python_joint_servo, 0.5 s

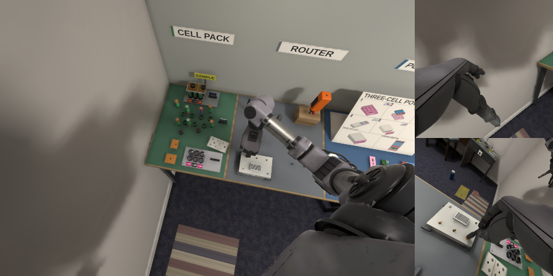R joints -6 27 96 59 -109 -118, 278 -356 130, 0 0 -100, -58 81 0, 3, tips 15 38 124, 21 57 125, 5 56 125, -11 40 64, -27 38 58. L joints -63 8 141 -15 -35 49, 196 293 269, 22 -20 -96, -89 -45 -11, 96, tips 15 12 123, 26 -105 124, 5 -106 125, -16 -106 122, -40 -102 103. Torso joints 675. Base. Camera 202 -37 960, 27 -24 -93, -66 -75 0
right.servo_j([-0.100, 0.475, 1.675, 1.033, -1.899, -2.053])
right.gripper.move(0.003)
right.move_thumb(0.015, 0.038, 0.124)
right.move_index(0.021, 0.057, 0.125)
right.move_middle(0.005, 0.056, 0.125)
right.move_ring(-0.011, 0.040, 0.064)
right.move_little(-0.027, 0.038, 0.058)
left.servo_j([-1.102, 0.137, 2.464, -0.270, -0.605, 0.858])
left.gripper.move(0.096)
left.move_thumb(0.015, 0.012, 0.123)
left.move_index(0.026, -0.105, 0.124)
left.move_middle(0.005, -0.106, 0.125)
left.move_ring(-0.016, -0.106, 0.122)
left.move_little(-0.040, -0.102, 0.103)
torso.move(0.675)
base.move(0.000, 0.000, 0.000)

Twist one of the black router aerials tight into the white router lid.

right.servo_j([-0.403, 0.700, 1.851, 1.276, -1.163, -1.329])
right.gripper.move(0.000)
right.move_thumb(0.017, 0.049, 0.121)
right.move_index(0.021, 0.051, 0.123)
right.move_middle(0.005, 0.051, 0.123)
right.move_ring(-0.011, 0.041, 0.058)
right.move_little(-0.027, 0.038, 0.054)
left.servo_j([-1.103, 0.141, 2.464, -0.274, -0.604, 0.864])
